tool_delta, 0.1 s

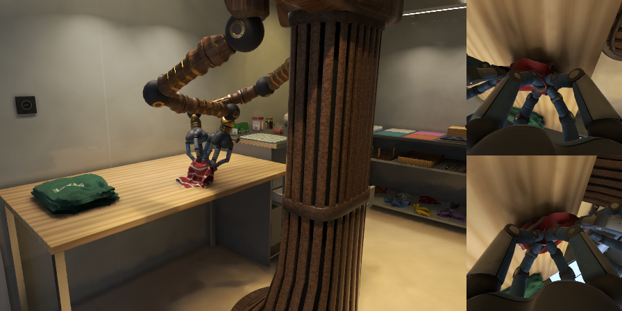R -175 413 1703, 15 85 -50, -11 -49 -87, 9, tips 0 -15 174, 14 -2 173, 0 13 172, -13 -2 172. L -105 413 1622, -34 94 5, 94 35 -6, 9, tips 0 17 175, 13 2 172, 0 -13 172, -12 2 172. Base. Camera 1319, 0 22 98, 100 0 0

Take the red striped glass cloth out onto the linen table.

R506487506501503501491t500520486i470501477m500471479r530502478 L508510507496501500491t500478485i470498478m500529478r528499478 B500500500
